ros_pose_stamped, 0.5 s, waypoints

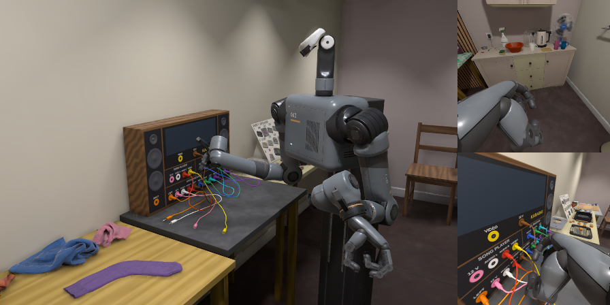R 324 -535 199, 41 -41 -81, -67 -74 4, 11, tips 17 27 108, 26 65 109, 6 44 75, -13 40 67. L 315 497 212, 50 23 -84, 60 -79 13, 11, tips 18 -27 108, 26 -65 109, 6 -44 75, -13 -40 67. Base. Camera 916 1051 702, -41 -88 -25, -91 42 -1
right_pose: {position: {x: 0.3242, y: -0.5351, z: 0.1992}, orientation: {x: 0.890, y: -0.339, z: 0.278, w: 0.127}}
right_gripper: {position: 0.0106}
right_thumb: {thumb_x: 0.0171, thumb_y: 0.0274, thumb_z: 0.1080}
right_index: {index_x: 0.0256, index_y: 0.0649, index_z: 0.1089}
right_middle: {middle_x: 0.0056, middle_y: 0.0442, middle_z: 0.0754}
right_ring: {ring_x: -0.0131, ring_y: 0.0400, ring_z: 0.0671}
left_pose: {position: {x: 0.3154, y: 0.4970, z: 0.2116}, orientation: {x: -0.902, y: -0.322, z: -0.285, w: 0.028}}
left_gripper: {position: 0.0105}
left_thumb: {thumb_x: 0.0177, thumb_y: -0.0275, thumb_z: 0.1076}
left_index: {index_x: 0.0256, index_y: -0.0648, index_z: 0.1087}
left_middle: {middle_x: 0.0056, middle_y: -0.0442, middle_z: 0.0755}
left_ring: {ring_x: -0.0131, ring_y: -0.0402, ring_z: 0.0669}
base: {forward: 0.0000, left: 0.0000, turn_left: 0.000}

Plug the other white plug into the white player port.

right_pose: {position: {x: 0.4190, y: -0.4582, z: 0.1238}, orientation: {x: 0.961, y: -0.091, z: 0.261, w: 0.011}}
right_gripper: {position: 0.0105}
right_thumb: {thumb_x: 0.0173, thumb_y: 0.0274, thumb_z: 0.1081}
right_index: {index_x: 0.0255, index_y: 0.0656, index_z: 0.1088}
right_middle: {middle_x: 0.0056, middle_y: 0.0442, middle_z: 0.0756}
right_ring: {ring_x: -0.0133, ring_y: 0.0408, ring_z: 0.0673}
left_pose: {position: {x: 0.3157, y: 0.4970, z: 0.2121}, orientation: {x: -0.902, y: -0.322, z: -0.285, w: 0.028}}
left_gripper: {position: 0.0104}
left_thumb: {thumb_x: 0.0177, thumb_y: -0.0276, thumb_z: 0.1080}
left_index: {index_x: 0.0257, index_y: -0.0648, index_z: 0.1087}
left_middle: {middle_x: 0.0056, middle_y: -0.0442, middle_z: 0.0754}
left_ring: {ring_x: -0.0132, ring_y: -0.0403, ring_z: 0.0674}
